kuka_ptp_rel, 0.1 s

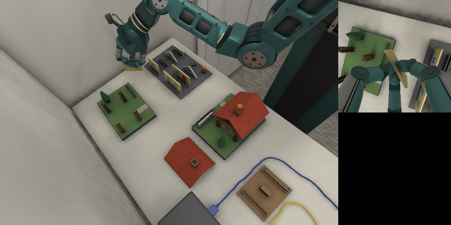R joints 59 14 101 35 -69 127, 394 -385 969, 24 -26 -93, -95 13 -28, 1, tips 0 -7 151, 10 6 153, -6 4 152. Torso joints 771. Base. Camera 493 116 1464, -17 -46 -87, -83 55 -13

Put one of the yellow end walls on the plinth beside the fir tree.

PTP_REL {A1 -0.69, A2 1.60, A3 -2.17, A4 2.00, A5 -1.58, A6 -2.77}
GRIP(6.3)
